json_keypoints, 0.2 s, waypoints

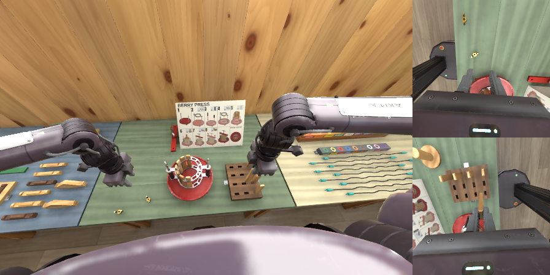R 337 -214 288, 1 0 -100, -100 8 -1, 9. L 377 283 221, 1 0 -100, 100 -3 1, 34. Base. Camera 130 -9 775, 61 -6 -79, -10 -99 0
{"right": {"points": [336.3, -214.1, 407.5, 351.6, -215.5, 287.6, 322.9, -213.3, 287.4]}, "left": {"points": [376.4, 283.5, 341.1, 404.3, 282.4, 221.2, 349.8, 284.1, 220.9]}, "base": [0.0, 0.0, 0.000]}

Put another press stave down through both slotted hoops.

{"right": {"points": [358.7, -183.0, 447.1, 368.9, -184.0, 327.1, 349.1, -181.2, 327.1]}, "left": {"points": [376.7, 284.7, 340.7, 404.6, 283.3, 220.9, 350.2, 284.9, 220.5]}, "base": [-0.1, 0.0, 0.000]}
